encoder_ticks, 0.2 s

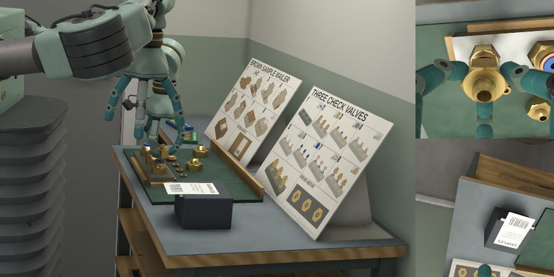R joints 104 35 -80 117 -115 125 131, 403 -135 256, 0 0 -100, 0 100 0, 142, tips 0 -82 147, 71 41 147, -71 41 147. L joints 70 52 -68 120 -142 126 151, 423 253 94, 0 0 -100, -66 75 0, 36, tips 0 26 146, 23 -13 146, -22 -13 146. Torso joints 330. Base. Camera 502 -1452 572, 2 97 -25, 100 0 7
3231,2450,1135,3382,737,3468,3539,142,0,-82,147,71,41,147,-71,41,147,2850,2640,1272,3414,430,3486,3770,36,0,26,146,23,-13,146,-22,-13,146,330,0,0,2048

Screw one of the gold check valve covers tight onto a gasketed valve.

3231,2450,1135,3382,737,3468,3539,142,0,-82,147,71,41,147,-71,41,147,2842,2641,1272,3416,427,3480,3773,21,0,13,141,7,-4,139,-6,-4,139,330,0,0,2048
